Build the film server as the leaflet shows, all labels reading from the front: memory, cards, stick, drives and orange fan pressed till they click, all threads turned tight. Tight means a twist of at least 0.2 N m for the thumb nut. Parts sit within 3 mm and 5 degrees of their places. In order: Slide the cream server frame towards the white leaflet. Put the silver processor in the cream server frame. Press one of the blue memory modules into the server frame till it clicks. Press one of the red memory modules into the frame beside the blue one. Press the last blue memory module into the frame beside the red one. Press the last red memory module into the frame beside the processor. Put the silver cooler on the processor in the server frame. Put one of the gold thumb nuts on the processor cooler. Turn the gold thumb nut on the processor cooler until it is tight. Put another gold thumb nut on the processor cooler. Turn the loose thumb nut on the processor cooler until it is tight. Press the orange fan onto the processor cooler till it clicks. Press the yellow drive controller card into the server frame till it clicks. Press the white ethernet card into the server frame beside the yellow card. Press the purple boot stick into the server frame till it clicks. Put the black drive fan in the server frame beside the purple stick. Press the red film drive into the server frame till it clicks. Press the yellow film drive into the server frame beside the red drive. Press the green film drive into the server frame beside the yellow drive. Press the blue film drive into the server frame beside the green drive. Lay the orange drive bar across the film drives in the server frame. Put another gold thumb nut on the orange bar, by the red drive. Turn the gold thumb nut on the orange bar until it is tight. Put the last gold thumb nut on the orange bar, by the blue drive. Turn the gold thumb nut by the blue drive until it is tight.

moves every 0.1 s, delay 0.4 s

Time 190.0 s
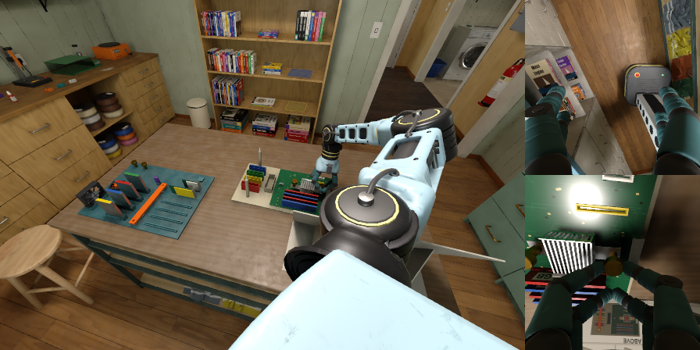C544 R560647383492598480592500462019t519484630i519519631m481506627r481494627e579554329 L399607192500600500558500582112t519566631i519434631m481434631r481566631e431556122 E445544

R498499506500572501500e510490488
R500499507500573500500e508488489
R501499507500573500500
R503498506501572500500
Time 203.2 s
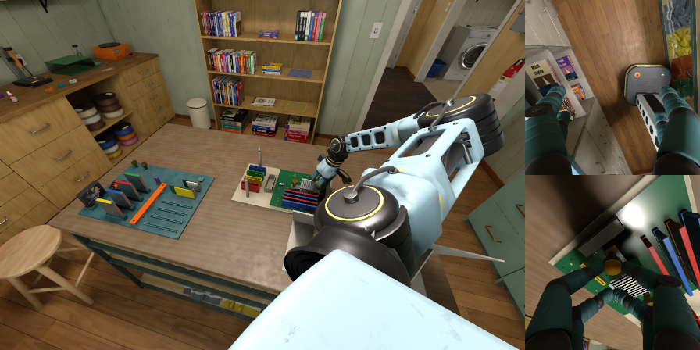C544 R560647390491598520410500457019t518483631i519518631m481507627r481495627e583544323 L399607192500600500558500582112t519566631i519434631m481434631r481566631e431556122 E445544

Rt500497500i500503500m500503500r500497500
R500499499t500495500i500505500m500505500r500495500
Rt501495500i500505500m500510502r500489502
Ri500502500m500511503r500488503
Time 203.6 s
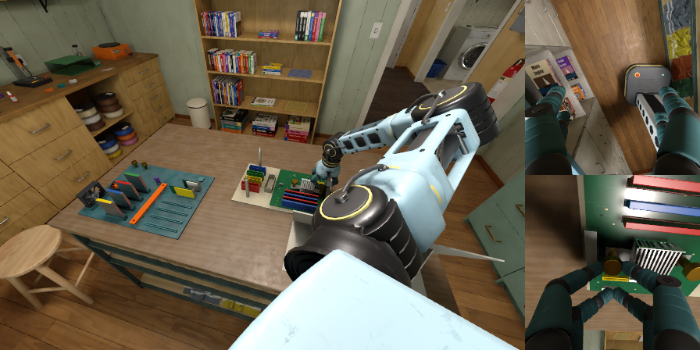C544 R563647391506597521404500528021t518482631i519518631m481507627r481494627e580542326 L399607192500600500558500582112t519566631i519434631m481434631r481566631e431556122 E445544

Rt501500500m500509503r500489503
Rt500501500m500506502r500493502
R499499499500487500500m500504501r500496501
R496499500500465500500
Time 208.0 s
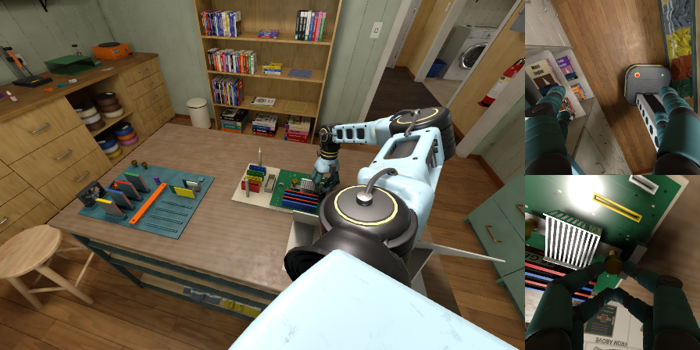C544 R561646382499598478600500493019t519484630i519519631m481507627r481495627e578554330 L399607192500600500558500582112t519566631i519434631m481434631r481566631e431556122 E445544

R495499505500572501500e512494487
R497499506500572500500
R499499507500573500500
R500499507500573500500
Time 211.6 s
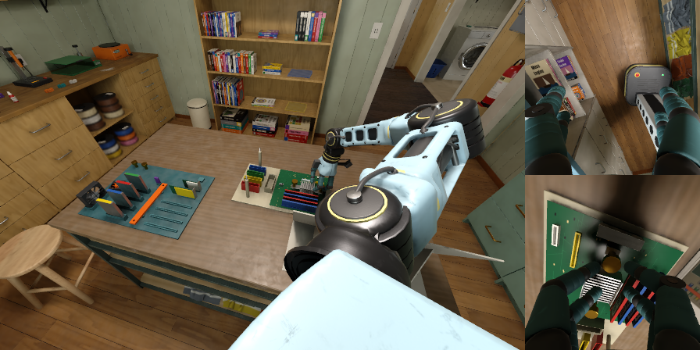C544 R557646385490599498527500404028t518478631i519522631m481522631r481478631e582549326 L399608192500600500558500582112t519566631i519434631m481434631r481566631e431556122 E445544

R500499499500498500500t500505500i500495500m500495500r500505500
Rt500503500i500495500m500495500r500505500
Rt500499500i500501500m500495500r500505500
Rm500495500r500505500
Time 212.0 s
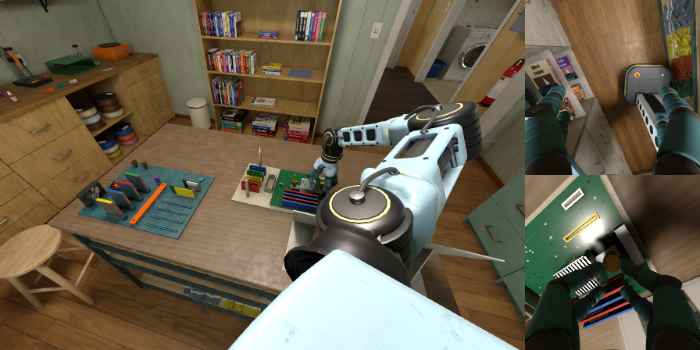C544 R558646383494600494569500427018t518483631i519517631m481517631r481483631e582549326 L399607192500600500558500582112t519566631i519434631m481434631r481566631e431556122 E445544

Rm500495500r500505500
Ri500501500m500495500r500505500
Rm500495500r500505500
Rt500506498i500491497m500492496r500508496
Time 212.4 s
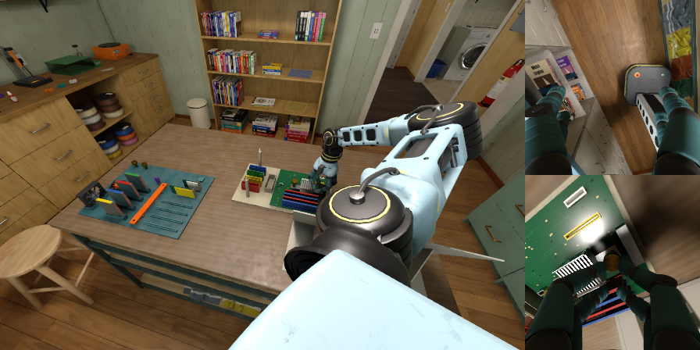C544 R558645383494600494569500428014t518485631i519515631m481511631r481489631e582549326 L399607192500600500558500582112t519566631i519434631m481434631r481566631e431556123 E445544

Rm500493496
Rt500506498i500491497m500493496r500508496
Rt500504499i500492498m500492496r500509496
Rt500505498i500491497m500490496r500510495
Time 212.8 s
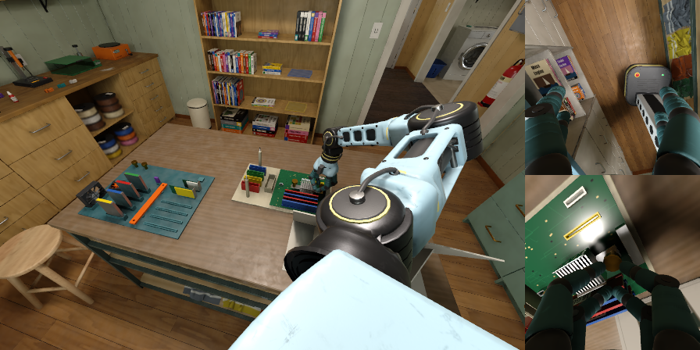C544 R558646383494600494569500428016t518484631i519516631m481507631r481493632e582549326 L399607192500600500558500582112t519566631i519434631m481434631r481566631e431556122 E445544

Rt500506498i500490496m500489495r500511495
Rt500507497i500489495m500488494r500513494
Rt500508497i500488494m500487493r500514493
R500500500500504500500i500486494m500486493r500515493
R499500501500512500500t500509496i500485493m500485492r500516491
R499500502500519500500t500510496i500484493m500483492r500517491
R499500502500523500500t500511495i500483492m500482490r500518490
R499500502500524500500t500512495i500481491m500481490r500519489
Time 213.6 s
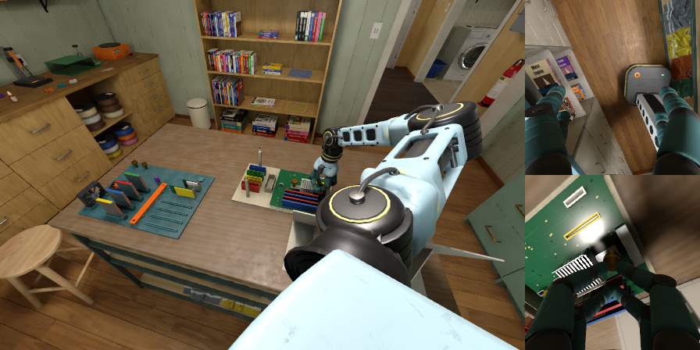C544 R558645383494600494568500427008t518488630i519512630m481506630r481495630e582549326 L399607192500600500558500582112t519566631i519434631m481434631r481566631e431556123 E445544

R499500502500524500500t501513494i500480490m500480488r500520488
R499500503500524500500i500479489m500479488r500521487
R500500503500524500500t501514493i500478488m500478486r500522486
R500500503500524500500t500515493i500477488m500477486r500523486
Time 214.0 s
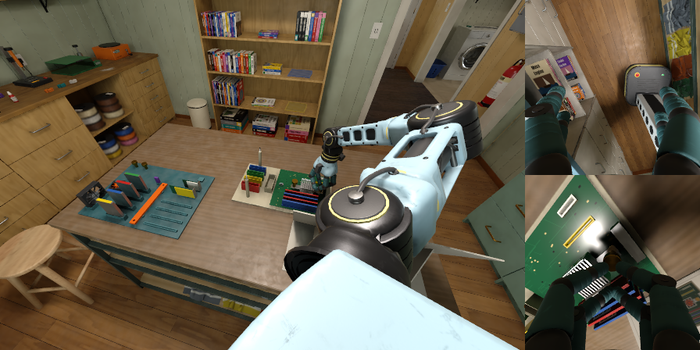C544 R558645384493600496550500413008t518488630i519512630m481506630r481495630e582549326 L399607192500600500558500582112t519566631i519434631m481434631r481566631e431556122 E445544

R500500503500525500500t500516493i500476487m500476485r500524485
R501500502500525500500t500517492i500475486m500475484r500525484
R501500502500524500500t500517491i500474485m500474483r500526482e502502498
R501500502500524500500t500518491i500473484m500473482r500527482
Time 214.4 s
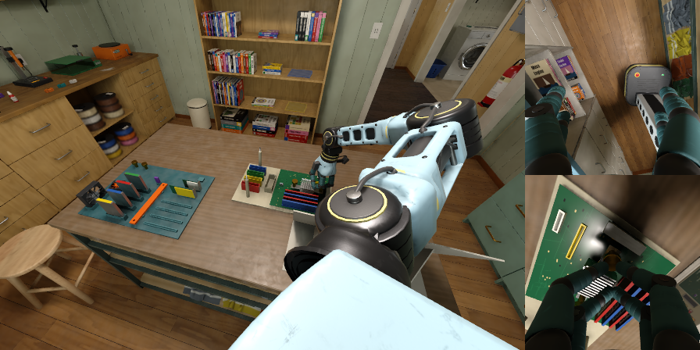C544 R557645386492600498524500403008t519488630i519512630m481505630r481495630e582548326 L399607192500600500558500582112t519566631i519434631m481434631r481566631e431556122 E445544

R501500502500524500500t500519490i500472483m500472481r500528480
R502500502500525500500i500471482m500471480r500529480
R502500502500525500500t501520489i500470481m500470479r500530479
R502500502500525500500t501521489i500469480m500470478r500531478
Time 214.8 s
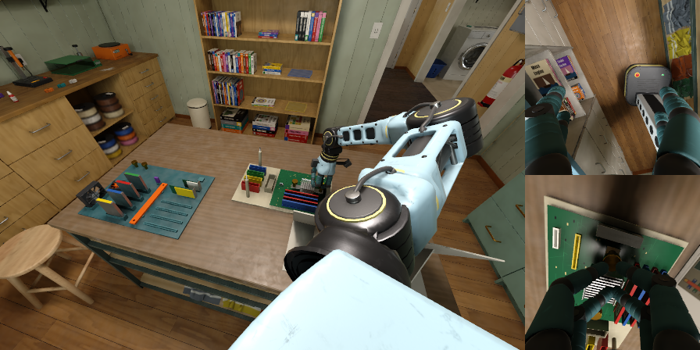C544 R557646387492600500495500400008t518488630i519512630m481505630r481495630e582549326 L399607192500600500558500582112t519566631i519434631m481434631r481566631e431556122 E445544

R502500501500524500500t501522488i500468479m500469477r500532476
R503500501500524500500i500467478m500468476
R503500501500524500500t500523487i500466477m500467475r500533474
R503500501500525500500t500524486i500465476m500466474r500534473
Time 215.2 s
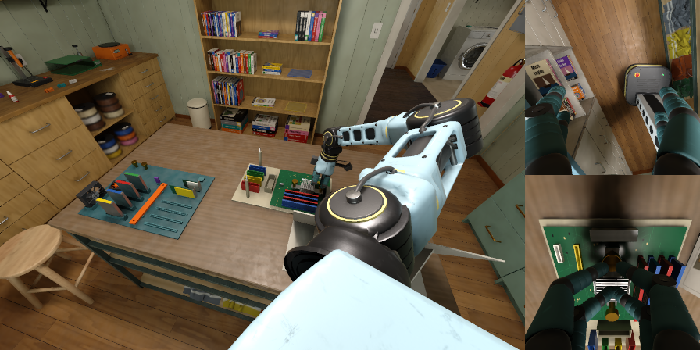C544 R557646388492600503467500406008t518488630i519511630m481505630r481495630e582548326 L399608192500600500558500582112t519566631i519434631m481434631r481566631e431556122 E445544

R503500500500525500500i500465475m500466473r500535472
R503500500500525500500t501525485i500464474m500465472r500536471
R503500500500524500500t501526485i500463473m500464471r500536470
R504500500500524500500t501527484i500462472m500463470r500537469
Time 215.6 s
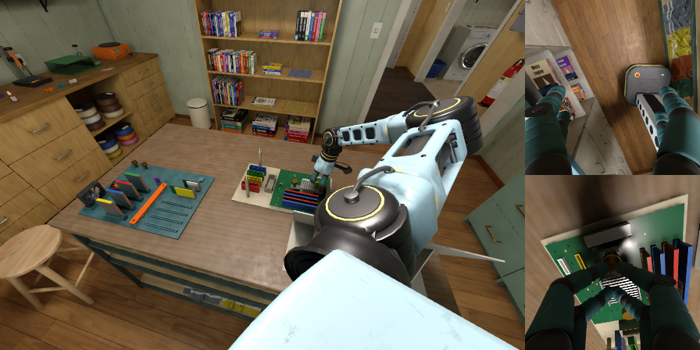C544 R558646389493600505442500418008t518488630i519511630m481505630r481495630e581547326 L399607192500600500558500582112t519566631i519434631m481434631r481566631e431556122 E445544

R504500499500524500500t501527483i500461470m500463468r500538467
R503500499500522500500t501528482m500462467r500538466
R503500499500517500500i500460468m500462466r500539465e501501499
R502500498500513500500t502529481i500459467m500461465r500539464
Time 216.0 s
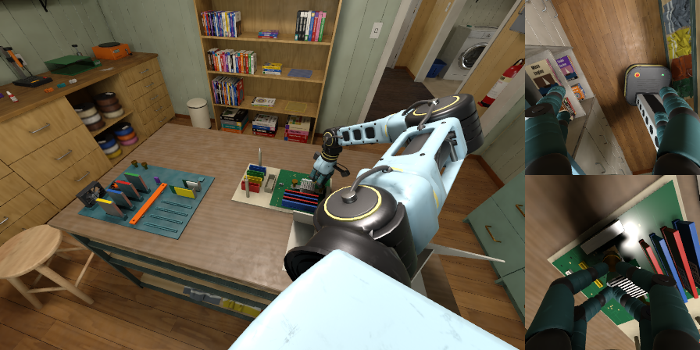C544 R559646390495600507422500438007t517488630i519511630m481505630r481496630e581547327 L399607192500600500558500582112t519566631i519434631m481434631r481566631e431556122 E445544

R502500498500510500500t502530481i500459466m500460464r500540463
R500499498500497500500t502530480i500458465m500460462r500541461
Rt502531479i500458464m500459461r500541460
Ri500457463m500459460r500542459
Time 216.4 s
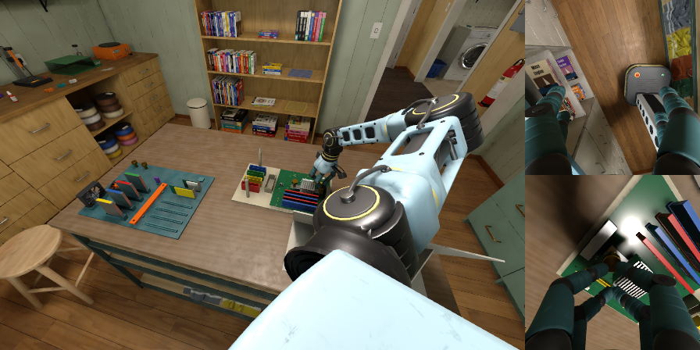C544 R560646391496600508410500456007t517488630i519511630m481505630r481496630e581547327 L399607192500600500558500582112t519566631i519434631m481434631r481566631e431556122 E445544

R500499498t502532478i500456461m500458459r500542458
Rt501532477i500456460m500458457r500542456
R501500498500502500500t501533476i500455459m500457456r500543455
R502502497500507500500i500455458m500457455r500543454
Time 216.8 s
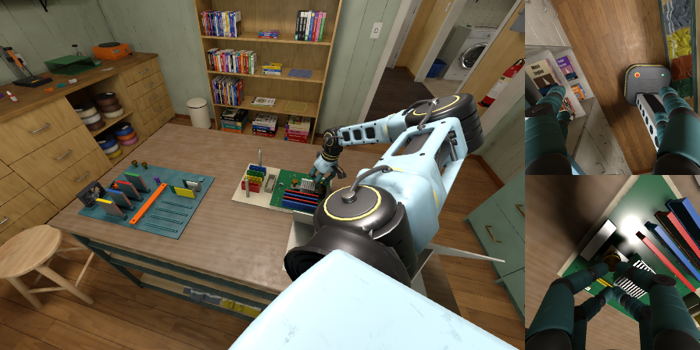C544 R560645391496600508411500454007t517488630i519511630m481505630r481496630e581547326 L399607192500600500558500582112t519566631i519434631m481434631r481566631e431556122 E445544

R503503497500511499500t501534475i500454456m500457454r500544453
R503503497500513499500m500456453r500544452
R503503497500514499500t502535474i500454455m500456452r500544451
R503503497500515500500
R503503497500515500500
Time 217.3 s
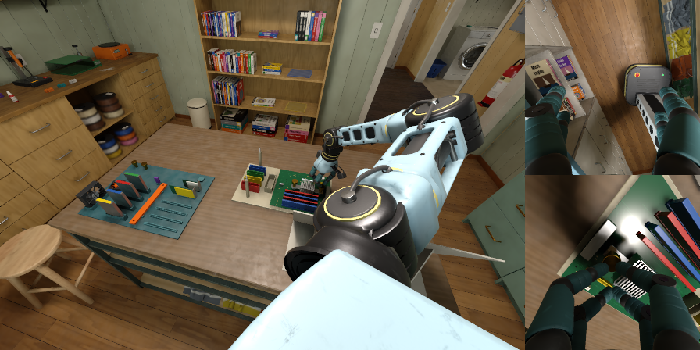C544 R560646391496600508409500458007t517488630i519511630m481505630r481496630e581547327 L399607192500600500558500582112t519566631i519434631m481434631r481566631e431556122 E445544

R503503497500515500500
R503503497500515500500
R503503497500515500500
R503503497499513500500
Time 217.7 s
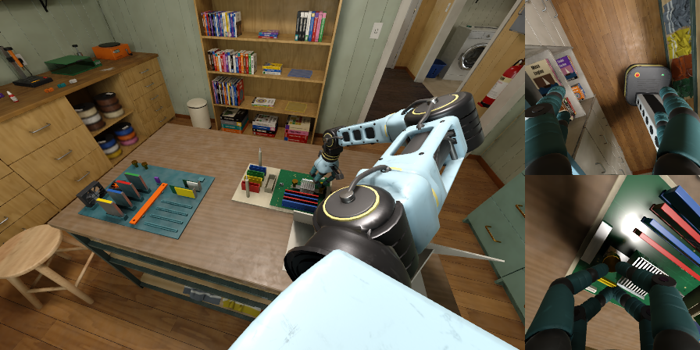C544 R561646391498600509404500473007t516488630i519511630m481505630r481496630e581546327 L399608192500600500558500582112t519566631i519434631m481434631r481566631e431556122 E445544

R502503497499510500500
R502503497500508499500
R501503497500506499500
R501503497500506499500
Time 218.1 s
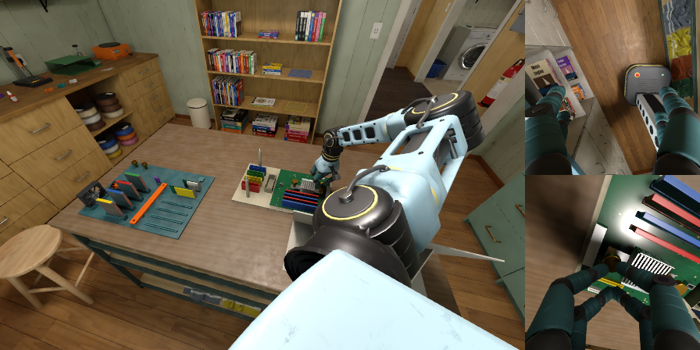C544 R561646391499600509401500489007t516488630i519511630m481505630r481496630e580546327 L399608192500600500558500582112t519566631i519434631m481434631r481566631e431556122 E445544

R501503498500505500500
R501503498500504500500
R501503498500503500500
hold
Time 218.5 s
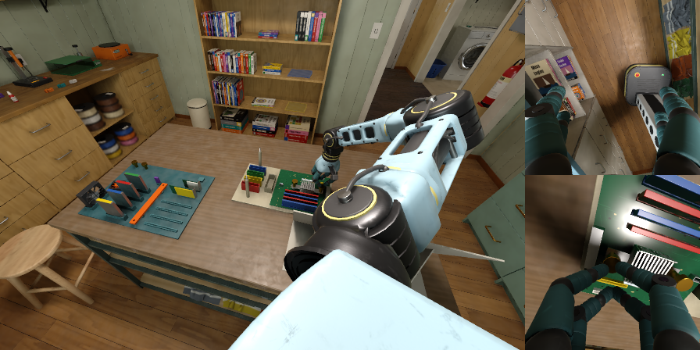C544 R562646391500600509400500498007t516488630i519511630m481505630r481496630e580546327 L399608192500600500558500582112t519566631i519434631m481434631r481566631e431556123 E445544

hold
hold
R501503497500504500500
R502503497500508500500
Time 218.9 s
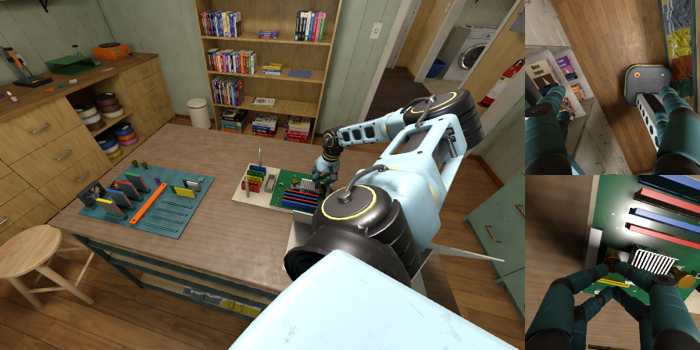C544 R562646391500600509400500502007t516488630i519511630m481505630r481496630e580546328 L399608192500600500558500582112t519566631i519434631m481434631r481566631e431556123 E445544

R502503497500511499500
R502503497500512499500
R502503497500510500500
R502503497500506500500
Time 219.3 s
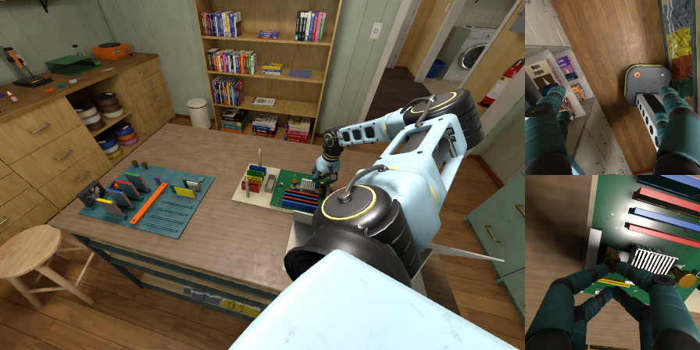C544 R562646391500600509400500505007t516488630i519511630m481505630r481496630e580545327 L399608192500600500558500582112t519566631i519434631m481434631r481566631e431556123 E445544

hold
R501503498
hold
hold
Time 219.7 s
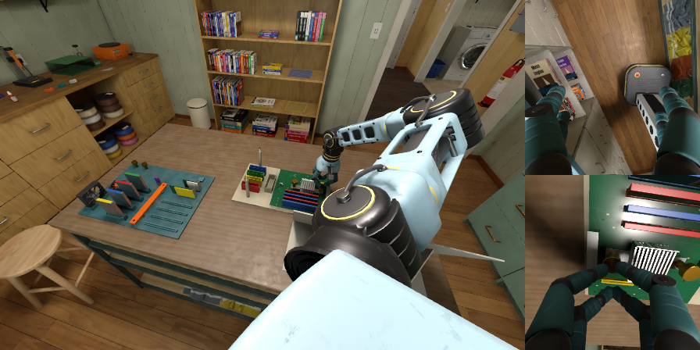C544 R563646391501600509401500516007t516488630i519511630m481505630r481496630e580545327 L399608192500600500558500582112t519566631i519434631m481434631r481566631e431556123 E445544

R500503498500497500500
R500503498500494500500m500456453r500544452
R500503498500494499500t503527483i500462470m500464469r500536468
Rt502509496i500484492m500489492r500511492
Rt502495501i500505501m500511501r500488501
Rt501492501i500508501m500514501r500486501
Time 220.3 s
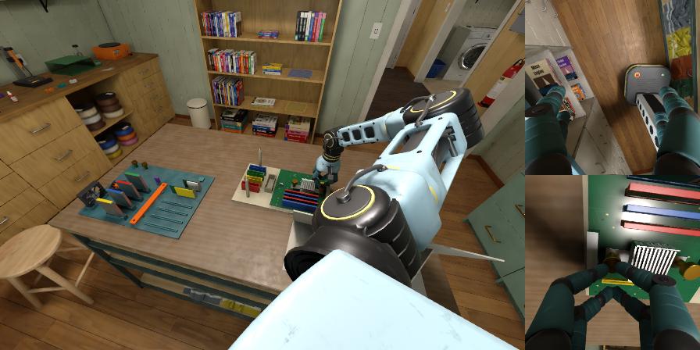C544 R562646391501600509401500514007t516488630i519511630m481505630r481496630e580545328 L399608192500600500558500582112t519566631i519434631m481434631r481566631e431556123 E445544

Rt501491502i500510502
Rt501493501i500511502
Rt501499501i500511503
R499500498t500495500i500517502m500507500r500493500
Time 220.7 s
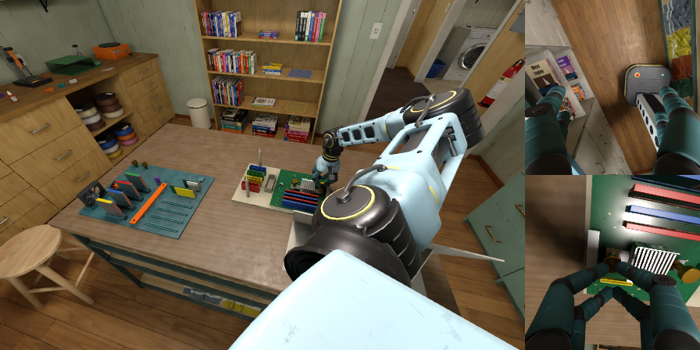C544 R562646391501600509401500510008t518487630i519512629m481509630r481491630e580545328 L399608192500600500558500582112t519566631i519434631m481434631r481566631e431556123 E445544

R499492499t500484500i500531501m500518500r500482500
R500482499t500481499i500523499m500520500r500480500
R500482499i500512499
Rt500494500i500501500
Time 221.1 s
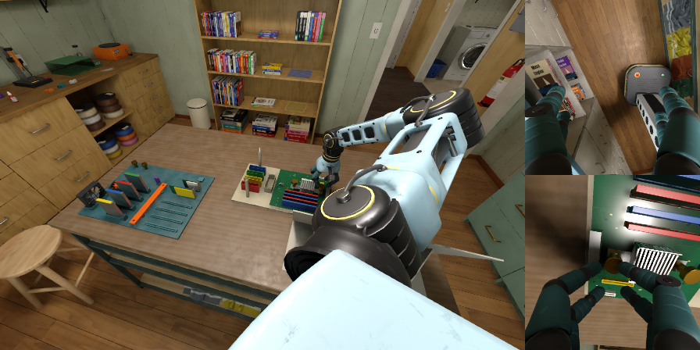C544 R562646391501600509401500511024t519479631i519519631m481519631r481481631e579545328 L399607192500600500558500582112t519566631i519434631m481434631r481566631e431556123 E445544

R500495499r500496500
hold
hold
hold
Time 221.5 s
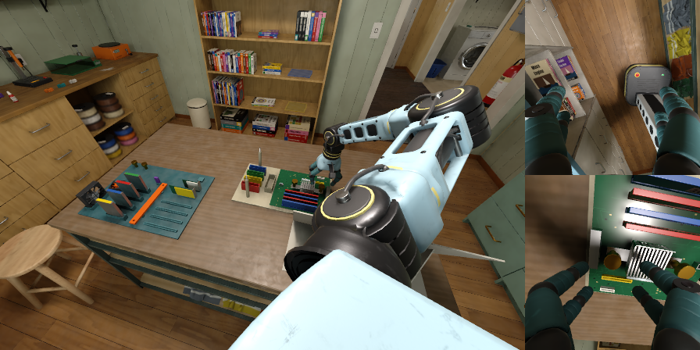C544 R562642390502600509401501510065t519461631i519542631m481538631r481463631e581543326 L399607192500600500558500582112t519566631i519434631m481434631r481566631e431556122 E445544

B502501500
B508503502
B516506504
B525510506
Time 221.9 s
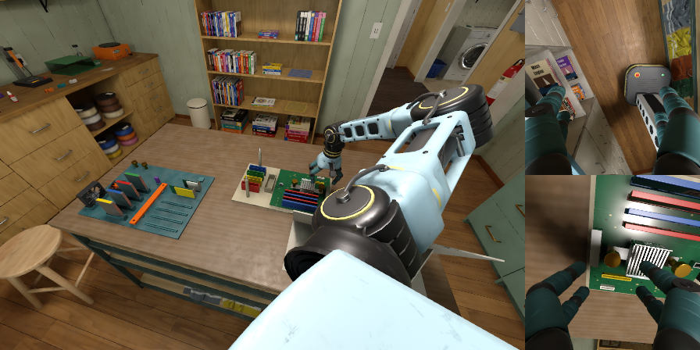C544 R562641390502600509401501510064t519460631i519540631m481540631r481460631e581543326 L399607192500600500558500582112t519566631i519434631m481434631r481566631e431556122 E445544

B533513508
B541516511
B547519512
B553521513
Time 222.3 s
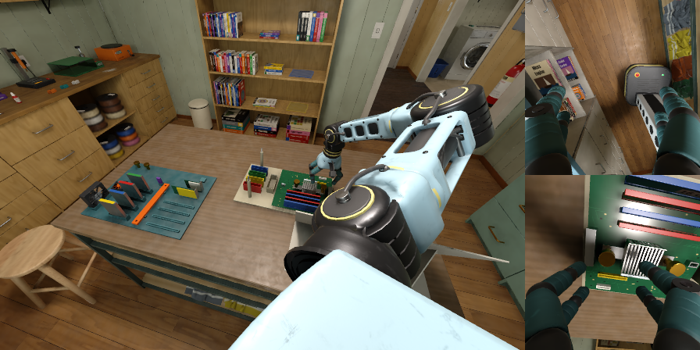C544 R562641391501600509401500510064t519460631i519540631m481540631r481460631e577543327 L398607192499600500558500582112t519566631i519434631m481434631r481566631e428557123 E445544

B557523514
B560525516
B563526516
B564526516
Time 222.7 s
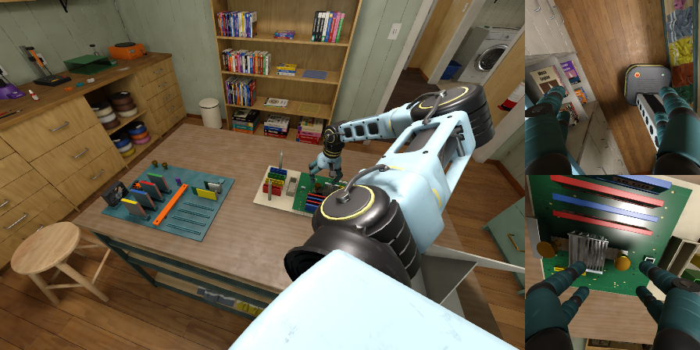C544 R562641390501600509401500510064t519460631i519540631m481540631r481460631e577543327 L398607192500600500558500582112t519566631i519434631m481434631r481566631e428556123 E445544

B564525516
B562525516
B560524515
B556523514
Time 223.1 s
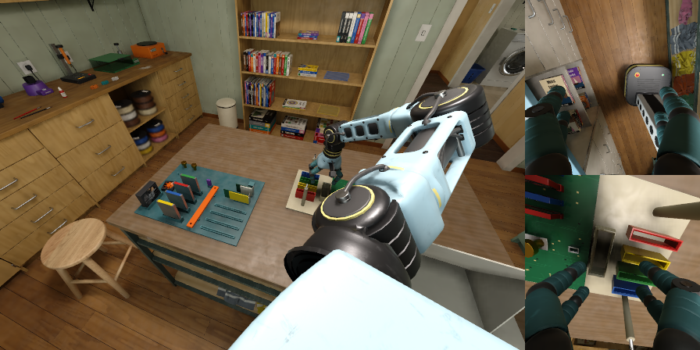C544 R562641391501600509401501510064t519460631i519540631m481540631r481460631e576543327 L399607192500600500558500582112t519566631i519434631m481434631r481566631e428556123 E445544

B551521513
B545518512
B539515510
B532512508
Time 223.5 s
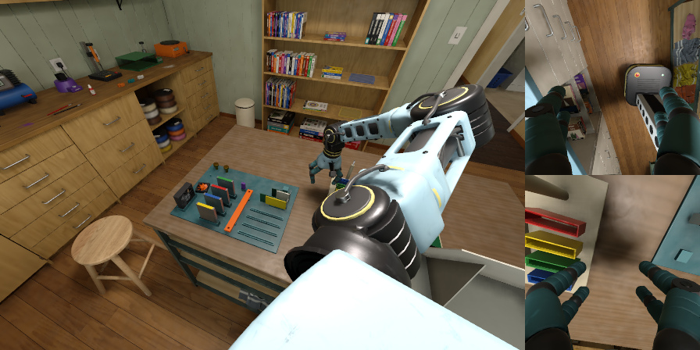C544 R562641390502600509401501510064t519460631i519540631m481540631r481460631e578543326 L399607192500600500558500582112t519566631i519434631m481434631r481566631e429556122 E445544

B524510506
B515506504
B506503501
R502500499500500501500
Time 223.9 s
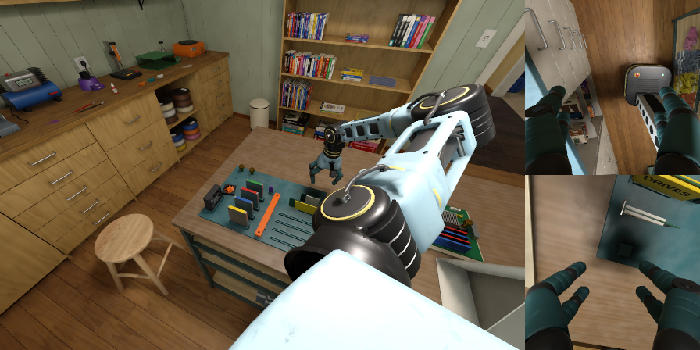C544 R563641390502600509401501510064t519460631i519540631m481540631r481460631e580543326 L399608191500600500558500582112t519566631i519434631m481434631r481566631e431556122 E445544

hold
R501500500
hold
hold
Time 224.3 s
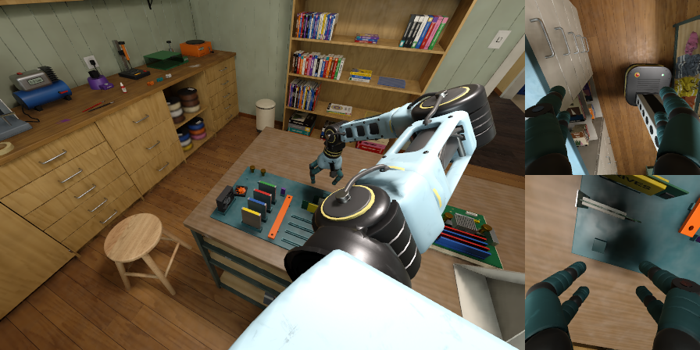C544 R563641390502600509401501510064t519460631i519540631m481540631r481460631e582543325 L399608191500600500558500582112t519566631i519434631m481434631r481566631e433556122 E445544

hold
hold
hold
R485496499
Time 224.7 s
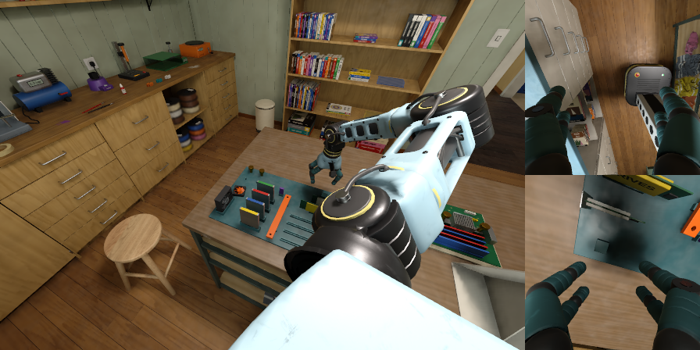C544 R562641391501600509401500510064t519460631i519540631m481540631r481460631e581543326 L399607192500600500558500582112t519566631i519434631m481434631r481566631e431556122 E445544

R467493500499501500500
R448489500
R436486500498501500500
R429485499498501501500
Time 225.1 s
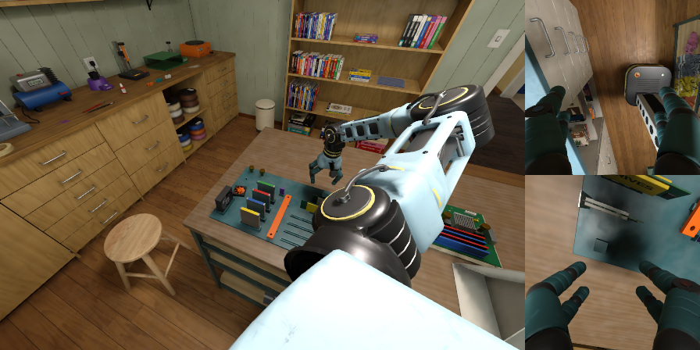C544 R562641391501600509401500510064t519460631i519540631m481540631r481460631e581543326 L399607192500600500558500582112t519566631i519434631m481434631r481566631e431556122 E445544

R426485499498502501500
R426485500498502501500
R426485500498502501500
R426486500498501501500
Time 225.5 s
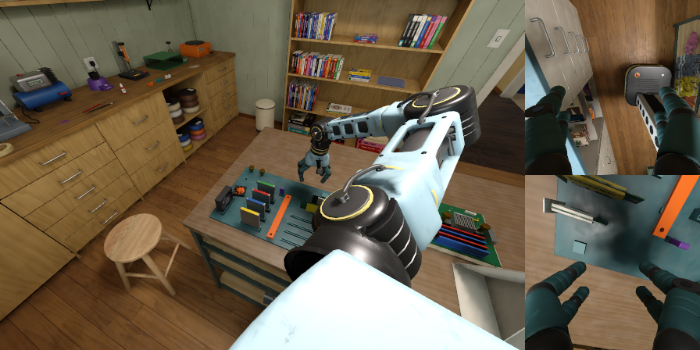C544 R545638391501600507401501511064t519460631i519540631m481540631r481460631e577545330 L399607192500600500558500582112t519566631i519434631m481434631r481566631e431556122 E445544

R426489500498501501500
R425493499498501501500
R425498499498502501500
R428508499e443527517
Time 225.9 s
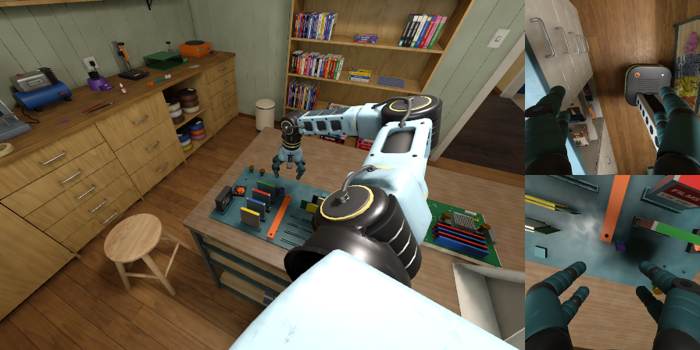C544 R520633391501600504401500513064t519460631i519540631m481540631r481460631e568554338 L399607192500600500558500582112t519566631i519434631m481434631r481566631e431556122 E445544

R433518499499501501500
R450532499
R467541499500501500500
R485545499
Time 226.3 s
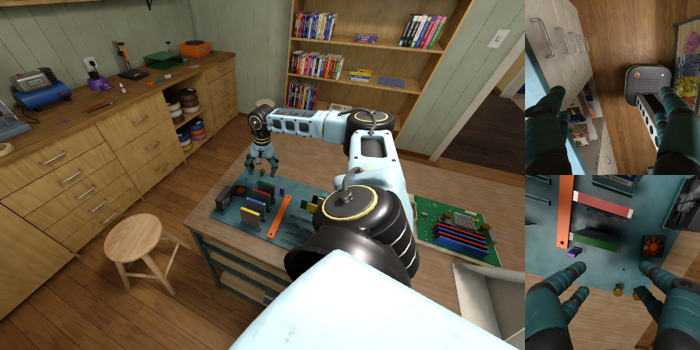C544 R495631391500600501401500515064t519460631i519540631m481540631r481460631e552564344 L399607192500600500558500582112t519566631i519434631m481434631r481566631e431556122 E445544

R495542499
R501529500
hold
hold
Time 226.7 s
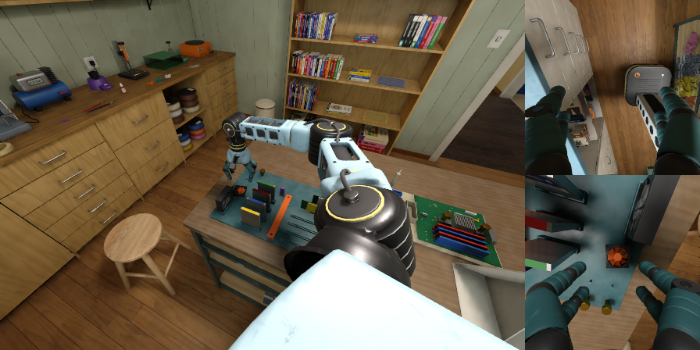C544 R479641391500600499401500516064t519460631i519540631m481540631r481460631e538572346 L399607192500600500558500582112t519566631i519434631m481434631r481566631e432556122 E445544

hold
hold
R500507498
R500514498
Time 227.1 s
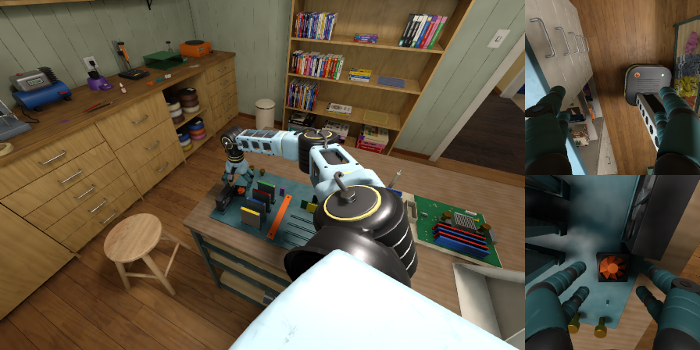C544 R478651391500600500401500517064t519460631i519540631m481540631r481460631e535574345 L399607192500600500558500582112t519566631i519434631m481434631r481566631e432556122 E445544

R500520498
R500520498
R501514499
R500507499
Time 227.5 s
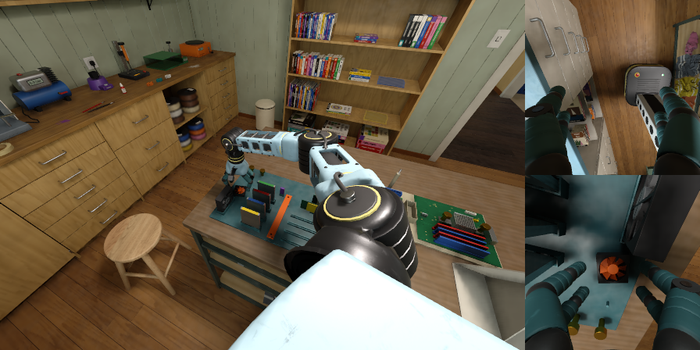C544 R478653391500600500401500516064t519460631i519540631m481540631r481460631e535575345 L399607192500600500558500582112t519566631i519434631m481434631r481566631e432556122 E445544

hold
R501500499
hold
Rt500512500i500488500m500488500r500512500
